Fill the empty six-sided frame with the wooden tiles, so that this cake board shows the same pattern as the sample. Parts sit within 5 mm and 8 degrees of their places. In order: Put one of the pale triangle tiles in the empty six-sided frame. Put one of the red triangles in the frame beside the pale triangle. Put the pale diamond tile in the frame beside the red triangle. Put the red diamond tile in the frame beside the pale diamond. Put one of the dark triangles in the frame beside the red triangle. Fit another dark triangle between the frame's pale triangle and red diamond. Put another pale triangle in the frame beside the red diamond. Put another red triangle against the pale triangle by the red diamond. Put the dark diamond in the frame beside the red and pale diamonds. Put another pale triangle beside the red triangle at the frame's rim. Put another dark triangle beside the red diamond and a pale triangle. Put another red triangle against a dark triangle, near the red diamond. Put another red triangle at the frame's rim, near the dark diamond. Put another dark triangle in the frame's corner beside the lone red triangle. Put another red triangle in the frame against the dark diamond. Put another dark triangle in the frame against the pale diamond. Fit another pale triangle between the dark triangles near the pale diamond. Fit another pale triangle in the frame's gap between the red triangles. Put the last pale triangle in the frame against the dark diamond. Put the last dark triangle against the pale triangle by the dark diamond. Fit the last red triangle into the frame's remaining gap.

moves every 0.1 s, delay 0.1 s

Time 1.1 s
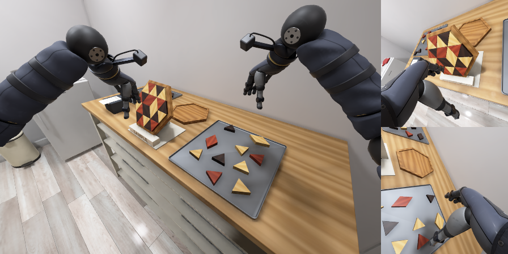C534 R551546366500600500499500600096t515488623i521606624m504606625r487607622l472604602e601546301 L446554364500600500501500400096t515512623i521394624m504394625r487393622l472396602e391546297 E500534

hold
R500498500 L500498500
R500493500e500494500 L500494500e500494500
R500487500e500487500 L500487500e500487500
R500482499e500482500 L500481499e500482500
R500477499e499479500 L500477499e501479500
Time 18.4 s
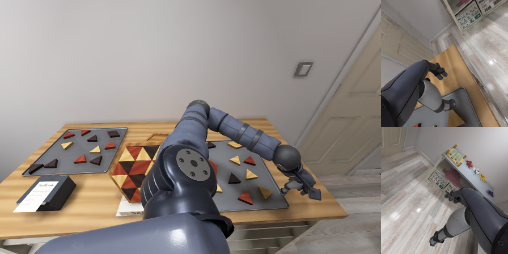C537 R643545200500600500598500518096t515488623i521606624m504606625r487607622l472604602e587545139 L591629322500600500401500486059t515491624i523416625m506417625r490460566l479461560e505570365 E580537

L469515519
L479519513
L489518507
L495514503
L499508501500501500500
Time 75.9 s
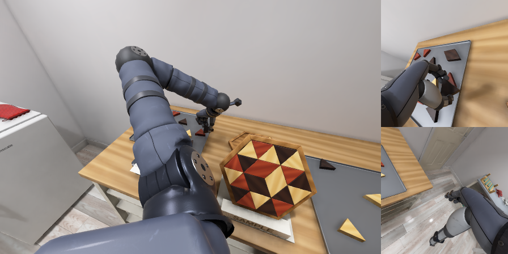C537 R642545201500600500598500518096t515488623i521606624m504606625r487607622l472604602e587545139 L523611396499600500525500403036t515480624i524429625m506428625r490457556l478458551e460526355 E580537

L546500498500537499500t501496500m501502500r500501503l501501503
L546500498500537499500t501496499r500501503
L547500498500537499500t501497499i499501499m501501499r500501503l500501503
L548500498500536499500
L549500498500535499500t500498500i499501500r500500502
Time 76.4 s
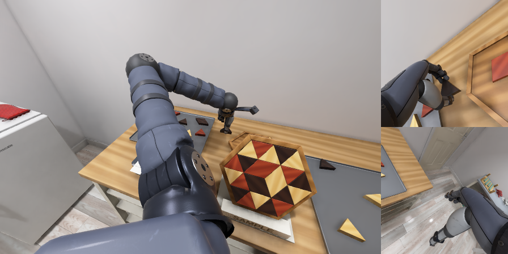C537 R642545201500600500598500518096t515488623i521606624m504606625r487607622l472604602e587545139 L546611395499600500464500407037t515480624i524429625m506428626r490459560l479460555e464531358 E580537

L547500499500532499500t500495499i499503500m500503499
L545500499500529499500t500490499i499505500m500505499r500500499
L543500499500527499500t500488498i499506499m500506499r500500497l501499498
L542500498500526499500t500489499
L543502498500526500500t500492499i499504499m501504499r500500497l501499498
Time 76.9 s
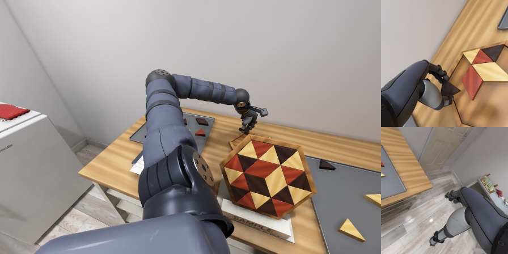C537 R642545201500600500598500518096t515488623i521606624m504606625r487607622l472604602e587545139 L573611394500600500415500447036t515479624i524429626m506428625r490459560l479460555e477549366 E580537

L544504498500525500500t500494499i499503499m501503499r500499498l500499498
L539507498500521500500t501496499l500500499
L531510498501517499500t500497499i499502499m500502499r499500501l500500501
L519511499501512499500i499502500r500501502l500501502
L509510500500507500500i499501500m500501500r500501503l500501502
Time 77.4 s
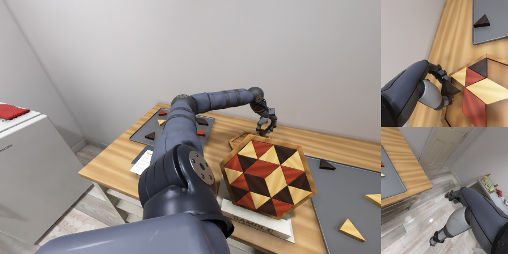C537 R642545201500600500598500518096t515488623i521606624m504606625r487607622l472604602e587545139 L592614393500600500402500480037t515480624i524429625m506428625r490458558l479459553e492566367 E580537

L503507500500503500500t501492499i499503500m501503499
Lt501490499i499505499m501505499r500499499l500500499
Lr500499497l501499498
Lt500492499m500504499
Lt500494499i499504499l500499498
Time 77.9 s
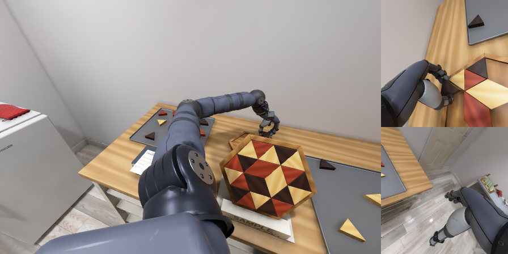C537 R642545201500600500598500518096t515488623i521606624m504606625r487607622l472604602e587545139 L595617393500600500401500487036t515479624i524429625m506428625r490458559l479459554e496570366 E580537

Lt500496499i499503499m500503499l500500499
Li499502500m501502500r499500501l500500501
L499499501t500497500r500500503l501501502
Lt501494500l500501503
Li499503499m500503499l500500501
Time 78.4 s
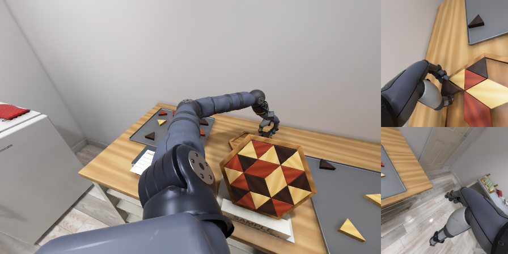C537 R642545201500600500598500518096t515488623i521606624m504606625r487607622l472604602e587545139 L595617393500600500401500487037t515480625i524429626m506428626r490458560l479460554e495570366 E580537

L500500500t501495499
Lt500497499i499502499m500502499l501500500
Lr500501501l501501501e500495501
Lt500498500i499501500r500501502l500501502e501490502
Lt500494499i499503500m501503499e500488502
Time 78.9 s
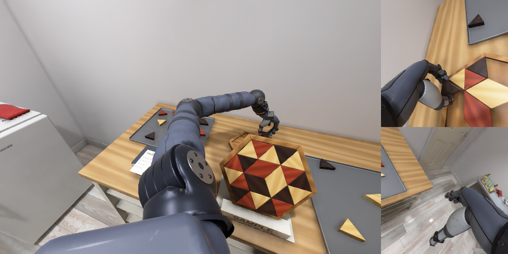C537 R642545201500600500598500518096t515488623i521606624m504606625r487607622l472604602e587545139 L595617393500600500401500487037t516480624i524429625m506428625r491459562l479460556e495567367 E580537

Lt500490499i499505500m500504499r499499498l500499499
Lt500490498r499500497l501499498e499491501
Lt500492499i499504499r500500497
Lt500495499i499503499m501503499r500499498l500499498e499490501
Lt500496499r500499499l500500499
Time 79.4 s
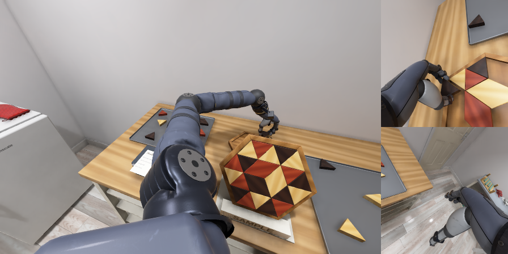C537 R642545201500600500598500518096t515488623i521606624m504606625r487607622l472604602e587545139 L595617393500600500401500487036t515479624i524429625m506428625r490459559l479459554e495563367 E580537

Lt500497500i499502500m501502500r500500501e500491501
Ll501501502
Lt500495500r500501502e500492501
Lt500496499
Re499500500 Lt500497499r500500501l500500501e501491500
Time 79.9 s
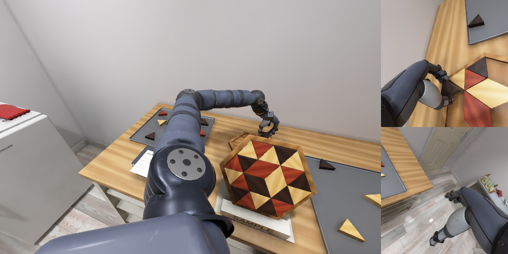C537 R642546201500600500598500518096t515488623i521606624m504606625r487607622l472604602e587545139 L595617393500600500401500487037t515480625i524429626m506428626r490459561l479460555e496560367 E580537

Li499502499m500502499r500500501l500500501
Lt500498500r500500502
Li499501500l500500501e500497501
Lt501494500i499502500
Lt501491499i499503500m501503500r500500499l500500499
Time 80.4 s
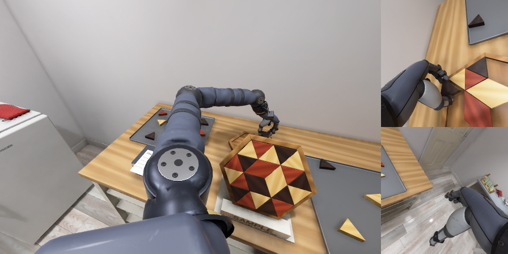C537 R642545201500600500598500518096t515488623i521606624m504606625r487607622l472604602e587545139 L595617393500600500401500487037t515481625i524429626m506428625r490459563l478460557e496557367 E580537

Lt501493499r500500497l500500498
Lt500495499i499503499m501503499
L501504500t500497499m500502499
L501508500i499502499r500500501l501500500
L500508500t500497500l501500501
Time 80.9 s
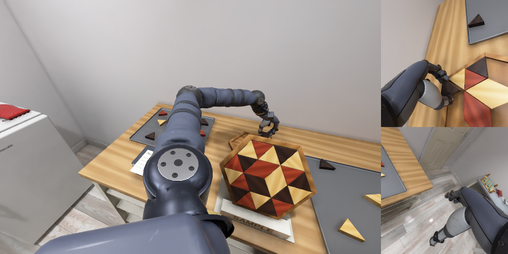C537 R642546201500600500598500518096t515488623i521606624m504606625r487607622l472604602e587545139 L595619393500600500401500487037t515480624i524429625m506428625r490459560l478460555e496557367 E580537

L500506499t500495500
Lt500491499i499504500m501504499
L499501498r500499498l500499498
Lt500494499i499503500m501503500
Lt500495499
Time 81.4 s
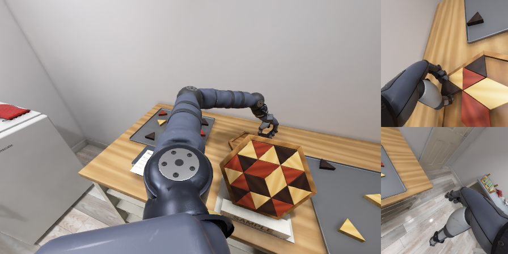C537 R642546201500600500598500518096t515488623i521606624m504606625r487607622l472604602e587545139 L595620393500600500401500487036t515480625i524429626m506428625r490459561l479460555e496558367 E580537

L498502499501499495500t500496499m500502499
L497503499502499489500t500497499i499502499r500500501l500501501
L495504499502500486500r500501502l500501502
L494505499502500485500t500497500m501501500
L496503500501500490500t500494500i499503500m501502500r500501502l501500502
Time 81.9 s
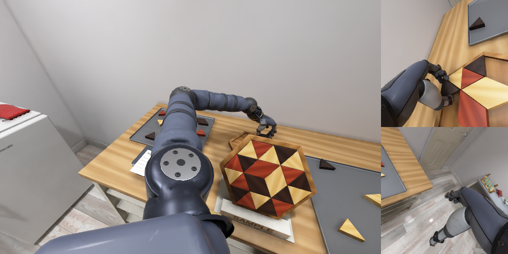C537 R642545201500600500598500518096t515488623i521606624m504606625r487607622l472604602e587545139 L594622392519598503403519486037t515480624i524428625m506428625r490459561l478460555e488558367 E580537

L499501500500500496500t501490498i499505499m501505499r500500499l501500500
Lt501488498i499506499r500499497l500499498
Lt500492498i499505499m500504499r500500497l500500498
Lt500494499i499503499m500503499r500500498
Lt500498500i500501500m500501500r500500501
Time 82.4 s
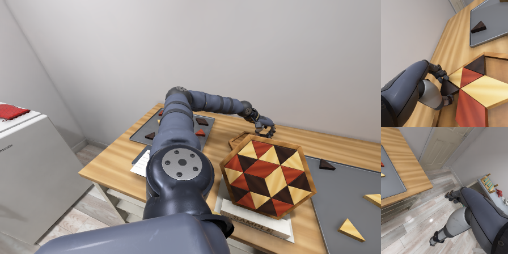C537 R642546201500600500598500518096t515488623i521606624m504606625r487607622l472604602e587545139 L594622392522597503404522486036t515480624i524429625m506428625r491459559l479460554e487558367 E580537

Lt500501500i500499500m500499500l500500501
L501500500t500502500i500498500m500498500r500500502
L501499500t500503500i500497500m500496500l500500501
L500492500t500504500i500496500m500495500
L497483501t500507500i499491500m501491500r500500502l500500502
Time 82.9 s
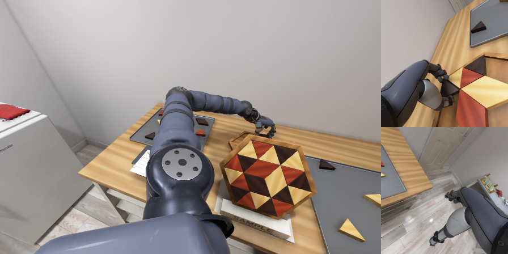C537 R642546201500600500598500518096t515488623i521606624m504606625r487607622l472604602e587545139 L594622392522597503403522486042t515482624i524426625m506425625r491459561l478460555e487558367 E580537

L484477504500499501500t500505500i499493500m501494500l501501502
L469475508500498501500l501501503
L454482513500498502500r499500502e459497493
Re500501500 L443491516499497502500l500500502e455500489
L438498518499497503500r500500502e454501486
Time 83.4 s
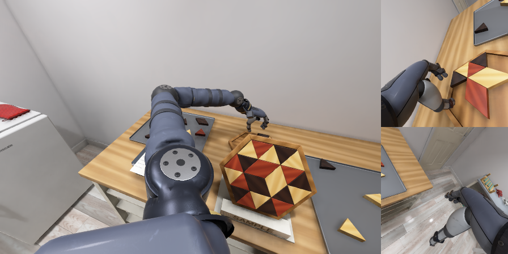C537 R642545201500600500598500518096t515488623i521606624m504606625r487607622l472604602e587545139 L575611398520598504404520483055t515488624i523418625m507418625r490459564l479461558e469556364 E580537

L438499517499497503500r500500502l500500501e457500484
L439500517499496503500e461501483
L439500517499496503500
L439500517499496503500
L438500518499496503500
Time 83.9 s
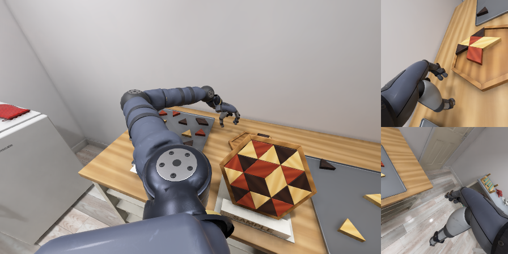C537 R642545201500600500598500518096t515488623i521606624m504606625r487607622l472604602e587545139 L542611407515599504404515476055t515488624i523418625m507418625r490459566l479461559e448557355 E580537

L438500518499495504500
L439500518499495504500
L439500518499496503500
L439500518499496503500
L438500518499496504500
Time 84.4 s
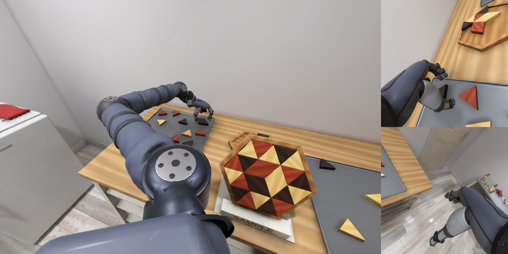C537 R642545201500600500598500518096t515488623i521606624m504606625r487607622l472604602e587545139 L508611416509600503406509468055t515488624i523418625m507418625r490459566l479461559e436558345 E580537

L438500517499496504500
L439500517499496503500
L439500518499496503500
L439501518499496503500
L440502517499496503500
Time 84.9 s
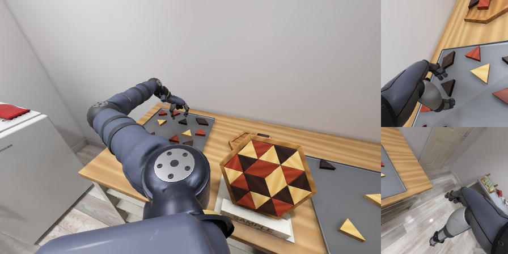C537 R642545201500600500598500518096t515488623i521606624m504606625r487607622l472604602e587545139 L478611425504600502408504461055t515488624i523418625m507418625r490459566l479461559e433560342 E580537

L445508516499497502500
L453516514499497502500
L468524510499498502500
L482527505499499502500
L493523502500499502500
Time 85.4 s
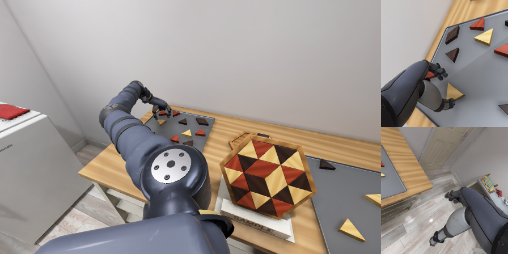C537 R642545201500600500598500518096t515488623i521606624m504606625r487607622l472604602e587545139 L454619431501600500410501457055t515488624i523418625m507418625r490459566l479461559e437564346 E580537

L498516501
L500508500
hold
hold
L501500500500501500500t500497500i500502500m500503500
Lt500495500i500505500m500505500
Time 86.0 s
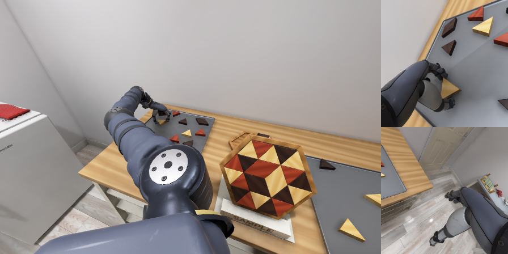C537 R642545201500600500598500518096t515488623i521606624m504606625r487607622l472604602e587545139 L453625431500600500410500456055t515488624i523418625m507418625r490459566l479461559e439567347 E580537

Lt500495500m500505500
L501500499t500496500i500505500m500505500
Lt500496500i500505500m500505500
Lt500496500i500505500m500504500
Lt500496500
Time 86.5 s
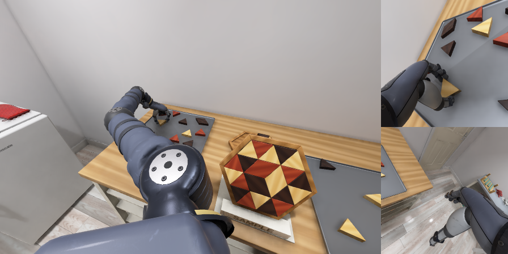C537 R642545201500600500598500518096t515488623i521606624m504606625r487607622l472604602e587545139 L453625431500600500410500457042t515482624i524425625m506426625r490459566l479461559e439567347 E580537

L500498500i500501499
L500491500t500493499i500502499m500503499r500500498l500499498
L502481499500502500500t501489498i499504499m500505498r500500497l501500497
L513472496500505500500t501490498
L527467492500509500500t501489498i499507499m500506498r500500497l501499497
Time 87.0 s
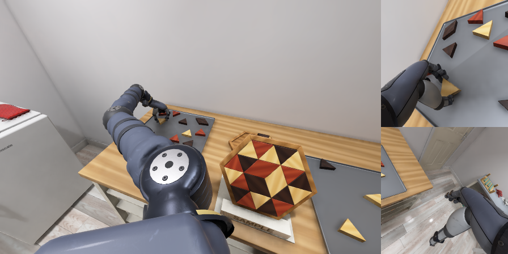C537 R642545201500600500598500518096t515488623i521606624m504606625r487607622l472604602e587545139 L454620431500600500409500459037t515479624i524427625m506427625r490459564l479461557e438564346 E580537

L543475486500512500500m500506499r500500497l501500498e494487497
L555487482500514500500l500500498e496491497
L561496481500516499500r500500497l500500498e502496502
L563499481499518499500
L563500481499519499500r500499497l500499498
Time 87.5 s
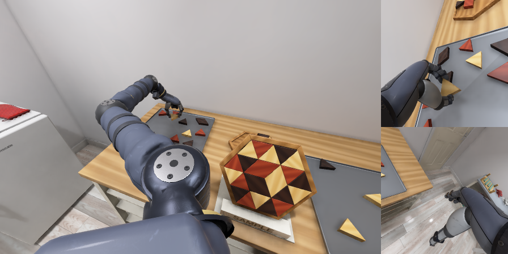C537 R642546201500600500598500518096t515488623i521606624m504606625r487607622l472604602e587545139 L481611423500600501401500483036t515479624i524428625m506428625r490459560l479460554e438560347 E580537

L562500481500519500500
L562500481500520500500
L562500480500520500500t500490498r500499498l500499499
L562500480500521499500
L562500481500521499500
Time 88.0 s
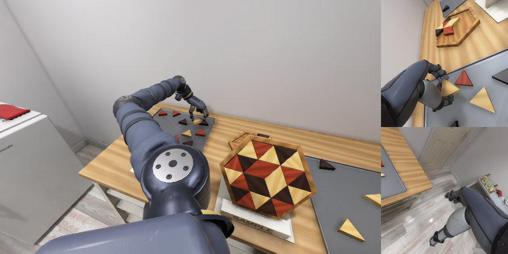C537 R642546201500600500598500518096t515488623i521606624m504606625r487607622l472604602e587545139 L514611413499600500402499520036t515479624i524428625m506428625r490458557l478459552e451560356 E580537

L562499481500520500500
L562499481500520500500
L562500481500520500500
L562500480500519499500
L562500480500518499500
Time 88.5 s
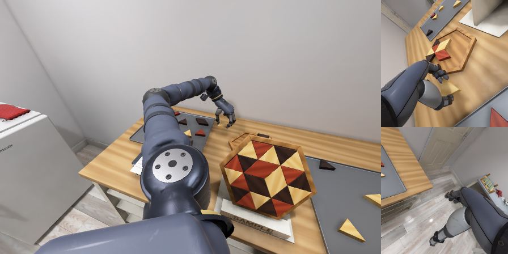C537 R642546201500600500598500518096t515488623i521606624m504606625r487607622l472604602e587545139 L548611403500600500416500555036t515479624i524428625m506428625r490458556l478459552e476557366 E580537

L560500481500517500500
L556501482500514500500
L551503484500512500500
L541507487500509500500
L531510490500507499500
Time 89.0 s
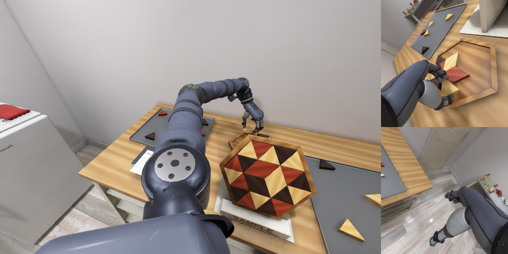C537 R642546201500600500598500518096t515488623i521606624m504606625r487607622l472604602e587545139 L578612393500600500435500576036t515479624i524428625m506428625r490458556l478459552e506556366 E580537

L518512494500505499500
L509511498
L503506500501501500500
hold
L500500499
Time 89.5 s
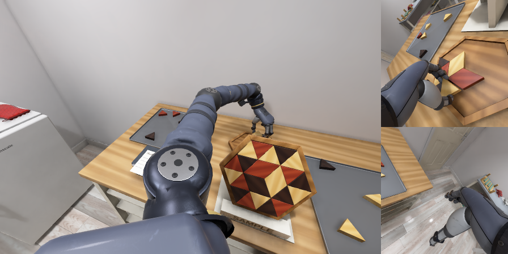C537 R642546201500600500598500518096t515488623i521606624m504606625r487607622l472604602e587545139 L585617391500600500439500579036t515479624i524428625m506428625r490458556l478459552e513558365 E580537

hold
hold
L499504501500499500500
L499508501
L500508501
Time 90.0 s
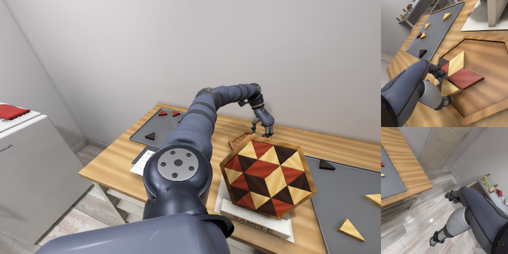C537 R642546201500600500598500518096t515488623i521606624m504606625r487607622l472604602e587545139 L585618391500600500439500579036t515479624i524428625m506428625r490458556l478459552e513559365 E580537

L501505500
L501502498
L501501497
hold
L500501499499500500500
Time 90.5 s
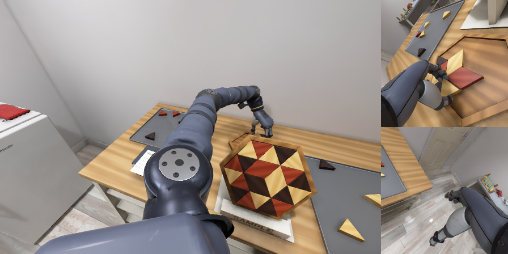C537 R642546201500600500598500518096t515488623i521606624m504606625r487607622l472604602e587545139 L585620391500600500439500579036t515479624i524428625m506429625r490458556l478459552e513559365 E580537

L499502501495500496500
L498504503490500492500
L497505504488500491500
L497505504489500492500
L498504502493500495500
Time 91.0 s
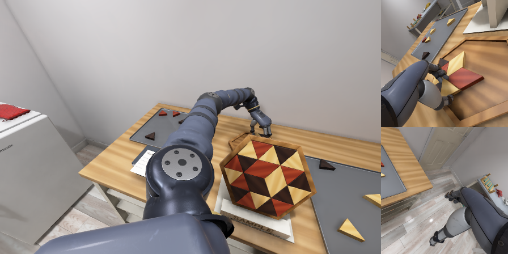C537 R642546201500600500598500518096t515488623i521606624m504606625r487607622l472604602e587545139 L585621391510599488439515578036t515479624i524428625m506429625r490458556l478459552e515563364 E580537

L499503501
hold
hold
L500502500t501493499i499504499m501504499r500499500l500500499
Lt500498500i500501500m500501500l500500499
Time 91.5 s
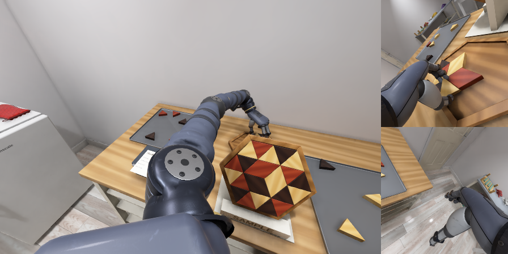C537 R642546201500600500598500518096t515488623i521606624m504606625r487607622l472604602e587545139 L585622391515597482440523577036t515479624i524428625m506428625r490458556l478459551e517565364 E580537

Lt500501500i500499500m500499500r500501500l500500501
L500500500t500502500i500498500m500498500r500501500l500500501
L500492500500499501500t500503500i500497500m500496500
L497483501500496501500t500504500i500496500m500495500
L485477507501491500500t500507500i499492500m500491500r500500503l500500501
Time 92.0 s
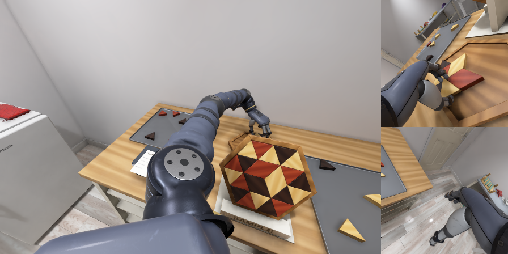C537 R642546201500600500598500518096t515488623i521606624m504606625r487607622l472604602e587545139 L584618391514597483438522575043t515483624i525424625m506425625r490458556l478459552e513563364 E580537

L471476514501486500500i499494500m500494500r500501504l501503503
L456482521501481501500t500504500r500501508l501503504
L448491525501477501500l501501503
L445497526501473502500l501500502
L445499526501471502500r499500502l501500502
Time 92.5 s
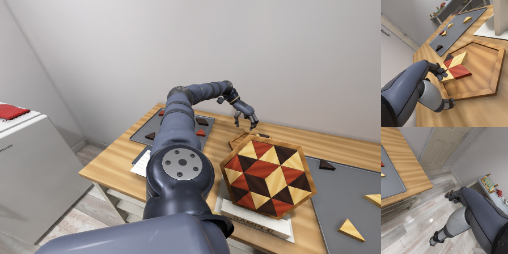C537 R642546201500600500598500518096t515488623i521606624m504606625r487607622l472604602e587545139 L565611401517598490417520553055t515488624i524418625m506419625r491459564l479461556e488558367 E580537

L445500526500470502500l500500502e442492487
L445500527500469502500r500500501l500500502
L446500527501467503500
L445500527500466503500l500500502
L445499527500466503500
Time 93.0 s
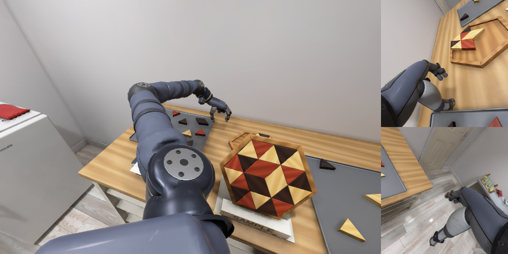C537 R642545201500600500598500518096t515488623i521606624m504606625r487607622l472604602e587545139 L535611416515599500401515497055t515489624i524418625m506419625r490459566l479461558e458552360 E580537

L446499527500465503500
L447499527499465503500
L446500527499465503500
L446500527499465503500
L446500527498466502500
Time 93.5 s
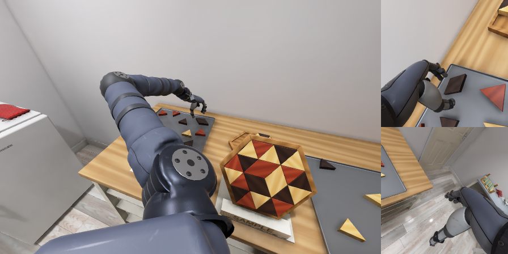C537 R642545201500600500598500518096t515488623i521606624m504606625r487607622l472604602e587545139 L506611431507600506423509437055t515489624i524418625m506419625r490459566l479461560e445540350 E580537

L446500528498466502500e513472500
L446500529498467502500e520475505
L446500529498468502500
L446501528498470501500
L446503528498472501500
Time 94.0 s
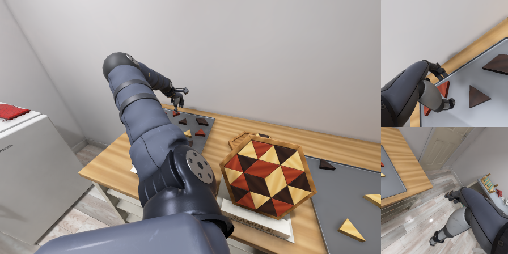C537 R642546201500600500598500518096t515488623i521606624m504606625r487607622l472604602e587545139 L473611447501600504478504403055t515489624i524418625m506419625r490459566l479461560e453528352 E580537

L447505527497473501500
L453513524498477501500e511529515
L462520520498482501500e508538514
L477526513499486500500e509534512
L489527506499490500500
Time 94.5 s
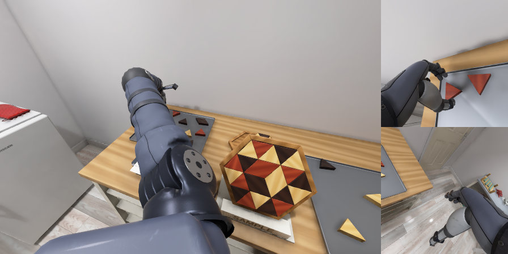C537 R642545201500600500598500518096t515488623i521606624m504606625r487607622l472604602e587545139 L451618458501600501516501401055t515489624i524418625m506419625r490459566l479461560e458543359 E580537

L497522502
L500514500500499501500
hold
L500502500
hold
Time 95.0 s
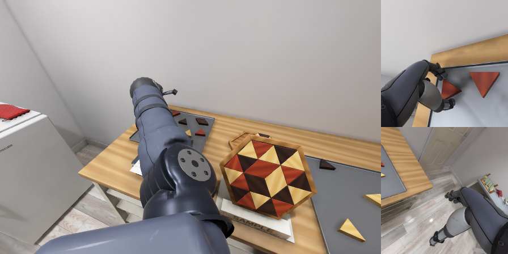C537 R642545201500600500598500518096t515488623i521606624m504606625r487607622l472604602e587545139 L450625459500600500521500402055t515489624i524418625m506419625r490459566l479461560e460547360 E580537

hold
hold
hold
L501500499
hold
L500500499
